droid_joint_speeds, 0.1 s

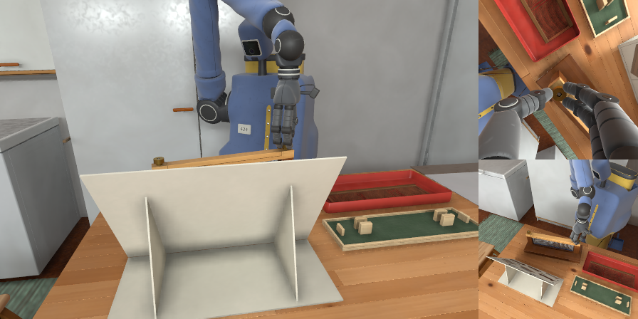R joints 162 -4 -124 113 -20 52 -137, 483 212 1041, -1 -1 -100, 100 -6 -1, 17, tips 0 -22 177, 15 18 178, -15 19 178. Torso joints 450. Base. Camera 1318 403 1283, -87 -36 -33, -37 93 -2

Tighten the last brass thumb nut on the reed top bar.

[-0.19, 0.10, 0.25, -0.01, -0.46, -0.07, 1.69, 1.00, 0.000, 0.045, -0.024, 0.000, -0.047, -0.018, 0.000, -0.043, -0.021, 0.001, 0.000, 0.000, 0.00]
